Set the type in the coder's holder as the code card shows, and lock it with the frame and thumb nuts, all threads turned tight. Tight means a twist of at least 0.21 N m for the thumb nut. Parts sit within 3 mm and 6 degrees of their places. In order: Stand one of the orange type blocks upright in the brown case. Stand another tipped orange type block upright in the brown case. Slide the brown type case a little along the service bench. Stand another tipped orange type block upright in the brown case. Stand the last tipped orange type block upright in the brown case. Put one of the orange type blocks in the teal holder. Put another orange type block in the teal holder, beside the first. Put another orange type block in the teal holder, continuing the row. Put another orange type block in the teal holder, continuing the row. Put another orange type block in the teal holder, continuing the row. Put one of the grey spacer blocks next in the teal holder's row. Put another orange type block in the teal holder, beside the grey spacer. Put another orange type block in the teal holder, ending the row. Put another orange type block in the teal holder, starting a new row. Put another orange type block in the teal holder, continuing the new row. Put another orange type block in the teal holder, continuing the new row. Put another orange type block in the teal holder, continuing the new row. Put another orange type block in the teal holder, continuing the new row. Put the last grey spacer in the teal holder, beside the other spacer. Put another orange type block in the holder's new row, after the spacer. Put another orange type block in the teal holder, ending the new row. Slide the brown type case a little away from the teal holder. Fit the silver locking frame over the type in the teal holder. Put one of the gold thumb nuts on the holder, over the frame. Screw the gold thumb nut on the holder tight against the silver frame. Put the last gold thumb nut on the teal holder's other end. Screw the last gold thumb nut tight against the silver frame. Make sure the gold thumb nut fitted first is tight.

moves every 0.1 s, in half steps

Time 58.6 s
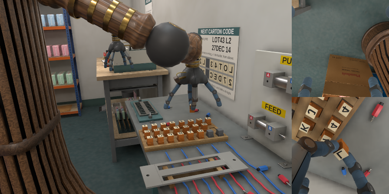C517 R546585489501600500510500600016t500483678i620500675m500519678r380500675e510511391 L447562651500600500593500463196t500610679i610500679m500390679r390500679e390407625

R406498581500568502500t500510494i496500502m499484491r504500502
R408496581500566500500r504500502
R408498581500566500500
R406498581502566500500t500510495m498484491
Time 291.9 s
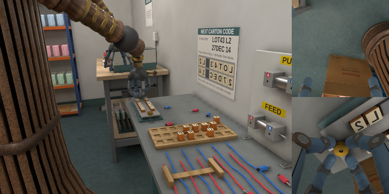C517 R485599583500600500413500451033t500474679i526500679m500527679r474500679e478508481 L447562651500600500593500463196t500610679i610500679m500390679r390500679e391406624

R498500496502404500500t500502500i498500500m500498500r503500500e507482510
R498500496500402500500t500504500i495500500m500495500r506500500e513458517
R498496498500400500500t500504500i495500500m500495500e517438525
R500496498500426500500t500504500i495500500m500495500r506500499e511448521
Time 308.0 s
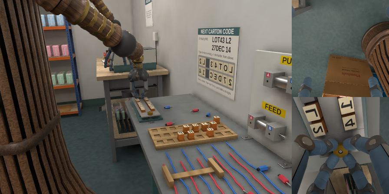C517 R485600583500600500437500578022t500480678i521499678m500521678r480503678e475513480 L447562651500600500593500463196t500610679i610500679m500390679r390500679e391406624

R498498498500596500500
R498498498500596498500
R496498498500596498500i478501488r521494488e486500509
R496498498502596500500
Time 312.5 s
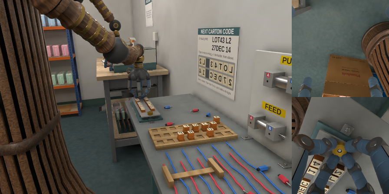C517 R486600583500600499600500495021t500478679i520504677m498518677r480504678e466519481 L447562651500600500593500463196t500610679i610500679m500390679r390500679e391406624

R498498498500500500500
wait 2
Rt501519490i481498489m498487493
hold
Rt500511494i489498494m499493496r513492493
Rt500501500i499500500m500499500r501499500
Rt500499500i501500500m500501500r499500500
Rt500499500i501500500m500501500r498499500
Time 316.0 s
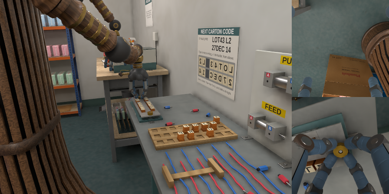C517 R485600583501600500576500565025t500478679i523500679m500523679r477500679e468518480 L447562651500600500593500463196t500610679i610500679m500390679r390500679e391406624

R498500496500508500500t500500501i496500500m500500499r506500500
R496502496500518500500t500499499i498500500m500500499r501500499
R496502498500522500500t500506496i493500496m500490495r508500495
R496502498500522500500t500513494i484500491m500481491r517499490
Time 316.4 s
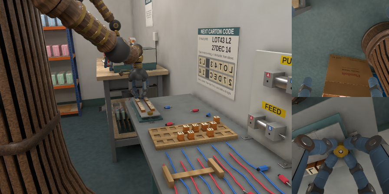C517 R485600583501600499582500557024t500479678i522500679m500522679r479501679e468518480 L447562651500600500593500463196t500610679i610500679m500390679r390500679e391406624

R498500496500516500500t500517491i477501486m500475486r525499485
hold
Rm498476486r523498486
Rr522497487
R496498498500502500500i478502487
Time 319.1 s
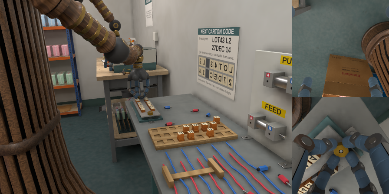C517 R485600583500600499597500526025t500478679i523496679m506522679r479505679e467519480 L447562651500600500593500463196t500610679i610500679m500390679r390500679e391406624

Rt500495500i504501500m498505500r494498500
Rt500494500i503502500m496505500r493496500
Rt500494500i502503500m495506500r493495500
Rt500495501m495504501r497497501
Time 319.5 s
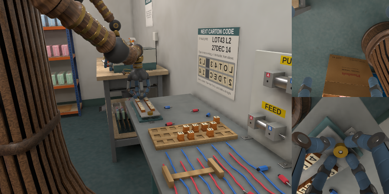C517 R485600583500600499597500525034t500473678i526498679m502527678r473502678e467519480 L447562651500600500593500463196t500610679i610500679m500390679r390500679e391406624

R498496496t500495501i502502500m497503501r498499501
R498478496
R501462490500496498500t500499500m501500500
R508464458500478500500t500502500r500499500
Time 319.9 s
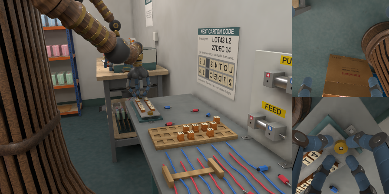C517 R485596582501600500596499526041t500469679i528500679m499530679r471501679e468520479 L447562651500600500593500463196t500610679i610500679m500390679r390500679e391406624

R516478419500458502500
R521490395500448502500
R522498387500442500500e537546404
R522500387498440500500e533538406
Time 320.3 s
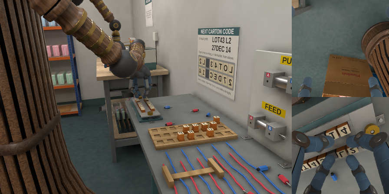C517 R489593562501600501580498560039t500471679i528500679m500529679r471500679e476532458 L447562651500600500593500463196t500610679i610500679m500390679r390500679e391406624

R522500389496442502500e525534409
R522502389496442502500e519532411
R522502387496440502500e517526409
R522502387496440502500e513522409
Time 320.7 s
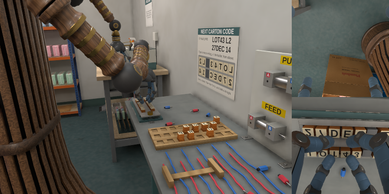C517 R494593538501600502546498589039t500471679i528500679m500529679r471500679e480540435 L446562651500600500593500463196t500610679i610500679m500390679r390500679e391406624

R524500387496442502500e509518410
R521502393498446502500e508512414
R519508405498450502500
R511522438496468502500
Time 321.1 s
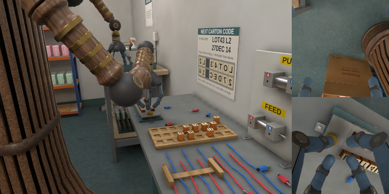C517 R499593516500600502506498600039t500471679i528500679m500529679r471500679e481545414 L447562651500600500593500463196t500610679i610500679m500390679r390500679e391407624

R503534474496488502500
R500532492
R500520498498498500500
R498508498
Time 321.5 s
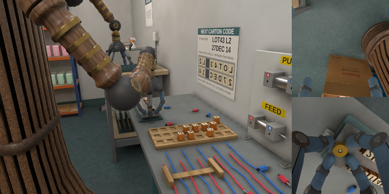C517 R500600513499600500500500600039t500471679i528500679m500529679r471500679e479546411 L447562652500600500593500463196t500610679i610500679m500390679r390500679e391407624

hold
hold
hold
R498500496t500503500i498500500m500497500r503500500
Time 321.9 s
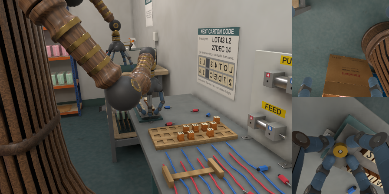C517 R500600513499600500500500600039t500471679i528500679m500529679r472500679e479546411 L447562651500600500593500463196t500610679i610500679m500390679r390500679e391407624

Rt500505500i496500500m500495500r505500500
Rt500505500i496500500r505500500
R498500498500504500500t500505500i495500500m500495500r505500500
R498500498500518500500t500505500i495500500m500495500r505500500
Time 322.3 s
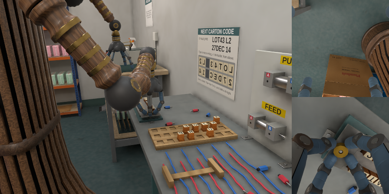C517 R500600512500600500501500600028t500477679i524500679m500525679r477500679e479546411 L447562651500600500593500463196t500610679i610500679m500390679r390500679e391407624

R496500498500532500500t500505500i495500500m499500500r505500500
R496500498500538500500t500501499i498500499m499498499r502499499
R498502498500540500500t500506496i490501494m499489494r510498494
R498502498500540500500t500512493i482501490m500480490r519497489
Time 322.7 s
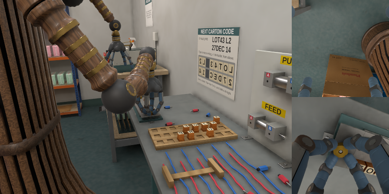C517 R500600512499600500528500596024t500479678i522499679m500523678r479502679e475549413 L447562651500600500593500463196t500610679i610500679m500390679r390500679e391407624

R498500498500540500500t500515491i478501487m500477487r523497486
R498498498500540500500t500514492i479503488m498478488
R496498498500540500500i479505488m496479488r521495488
R496498498500542500500m494479488r520493488e490504509
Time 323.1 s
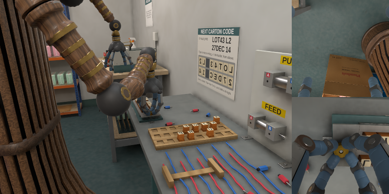C517 R500600512499600500555500584021t500481678i521496678m505521678r481505677e470552414 L447562651500600500593500463196t500610679i610500679m500390679r390500679e391407624

R496498498500540500500i479508487m492479488r519491488
R496498498500530498500
R496498498500520498500i479510487m490479488r519489488
R498498498500500500500
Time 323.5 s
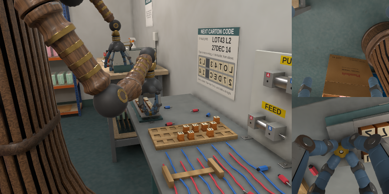C517 R500600512500600500572500570021t500481678i521495678m506521678r481506677e468553415 L447562651500600500593500463196t500610679i610500679m500390679r390500679e391407624

Ri479512488m488479488r519487489
Rr519486488
hold
Ri479513487m488479488r519485488
hold
R498498498500508500500t501514492i479514487m487479488r520484488
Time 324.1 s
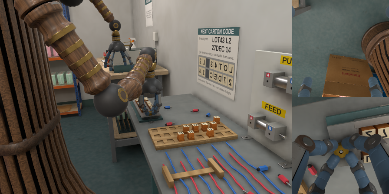C517 R500600512499600500569500573021t500480678i521496678m505521678r481504677e468552415 L447562651500600500593500463196t500610679i610500679m500390679r390500679e391407624

R498498498500518500500
R498498498500522500500t501514492i479516487m486479488
R498498498500524500500
R498498498500518500500t501514492m484479487
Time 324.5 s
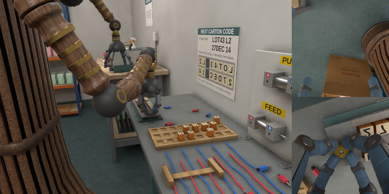C517 R500600512499600500577501564021t500480678i521496678m506521678r481505678e467553416 L447562651500600500593500463196t500610679i610500679m500390679r390500679e391407624

R498498498500510498500
Rt501515492m482479487r521483487
Rt501515492
Rt501513493i481510489m488480489r520489488
Rt501506497i492504496m493491496r509496496
Rt500499500i500501500m499500500r500499500
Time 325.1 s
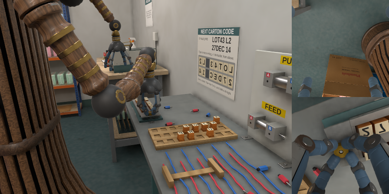C517 R500600512500600500579500562022t500480678i520495678m506521678r481506678e466553416 L447562651500600500593500463196t500610679i610500679m500390679r390500679e391407624

Ri501501500m499501500r499499500
Rt500499500i502501500m499502500r498499500
Rt500498500m499502500r498499500
R498500498t500496500i503502500m498504500r496499500
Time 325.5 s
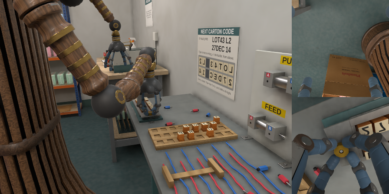C517 R500600512500600500580500561026t500478678i523495678m507524678r478506678e466553416 L447562651500600500593500463196t500610679i610500679m500390679r390500679e391407624

Rt500492500i507504500m495507500r493497500
Rt500492500i508505500m495508500r493496500
Rt500493501i505503501m496505501r495496501
Rt500494501r496497501
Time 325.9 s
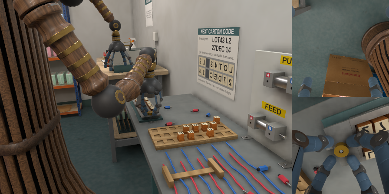C517 R500600512500600500580500560041t500470678i530499678m502531678r471502678e466553416 L447562651500600500593500463196t500610679i610500679m500390679r390500679e391407624

R498484498t500489501i508501501m498507501r492499501
R498464498t500486499i513501500m498511500r490499500
R492442498t500494500i509500500m499508500
R484424495t500501500i504500500e528484509
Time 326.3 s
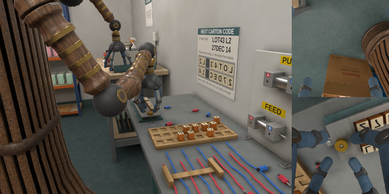C517 R499593512500600501580500560063t500457678i540500679m500539679r462500679e468552417 L447562651500600500593500463196t500610679i610500679m500390679r390500679e391407624

R474416495r498500500e562464493
R466418492e595440481
R467426488e597434481
R471442488e575444490
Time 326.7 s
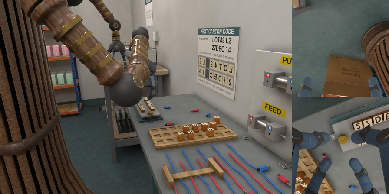C517 R493575511501600501580499560060t500460679i540500679m500540679r461500679e484542413 L447562651500600500593500463196t500610679i610500679m500390679r390500679e391407624

R478460491500500504500e548460496
R486478495e524478501
hold
hold
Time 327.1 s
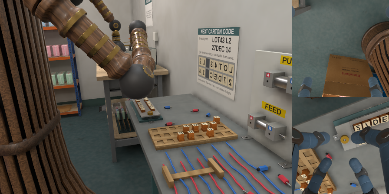C517 R490570510500600501580500560060t500460679i540500679m500540679r461500679e490537412 L447562651500600500593500463196t500610679i610500679m500390679r390500679e391407624

hold
hold
hold
hold
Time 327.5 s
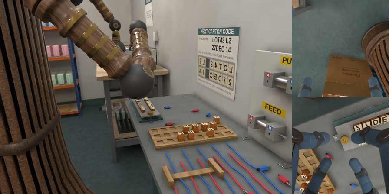C517 R490570510499600501580500560060t500460679i540500679m500540679r461500679e490537412 L447562651500600500593500463196t500610679i610500679m500390679r390500679e391407624

hold
hold
hold
hold
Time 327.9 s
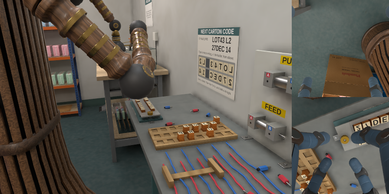C517 R490570510499600501580500560060t500460679i540500679m500540679r461500679e490537412 L447562651500600500593500463196t500610679i610500679m500390679r390500679e391407624

hold
hold
hold
hold
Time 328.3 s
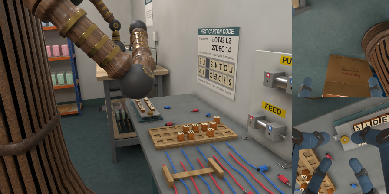C517 R490570510499600501580500560060t500460679i540500679m500540679r461500679e490537412 L447562651500600500593500463196t500610679i610500679m500390679r390500679e391407624

done
